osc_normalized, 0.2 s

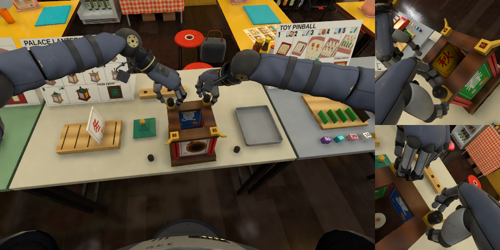R 559 -70 216, -1 0 -100, 81 58 -1, 37, tips 15 21 124, 24 72 125, 6 73 125, -10 41 66, -21 39 60. L 542 61 217, 0 0 -100, 19 98 0, 36, tips 15 -21 124, 24 -73 125, 6 -73 125, -10 -40 66, -21 -39 60. Base. Head 0 56. Camera 121 1 693, 56 0 -83, 0 -100 0

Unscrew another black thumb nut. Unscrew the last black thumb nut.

[0.005, -0.002, 0.000, 0.001, -0.005, -0.655, 0.31, 0.000, 0.018, 0.000, 0.000, -0.009, 0.000, 0.000, -0.019, 0.000, 0.000, 0.000, 0.000, 0.000, 0.000, 0.000, -0.002, 0.002, 0.000, -0.002, 0.002, -0.645, 0.29, -0.001, -0.010, 0.000, 0.000, 0.000, 0.000, 0.000, 0.006, 0.000, 0.000, 0.000, 0.000, 0.000, 0.000, 0.000, 0.000, 0.000, 0.000, 0.000, 0.000]
